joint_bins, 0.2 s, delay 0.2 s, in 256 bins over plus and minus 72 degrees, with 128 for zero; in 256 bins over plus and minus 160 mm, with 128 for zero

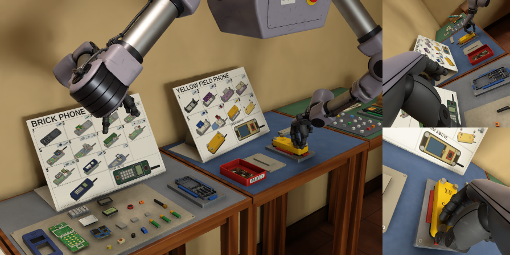R joints -43 16 94 -25 -20 55, 188 -390 60, 0 -1 -100, 94 -34 0, 19, tips 15 30 125, 22 64 125, 5 64 125, -11 40 66, -27 38 60. L joints -18 53 125 90 -68 -58, 319 281 289, 0 -17 -98, -18 97 -17, 96, tips 15 12 123, 26 -105 124, 5 -106 125, -16 -106 122, -40 -102 103. Torso joints 731. Base. Camera -832 924 767, 73 -58 -36, -63 -78 -3

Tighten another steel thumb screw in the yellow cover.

128 137 133 172 126 77 51 128 128 128 128 128 128 128 128 128 128 128 128 128 128 128 128 128 128 128 128 128 255 128 128 128 128 128 128 128 128 128 128 128 128 128 128 128 128 128 128 128
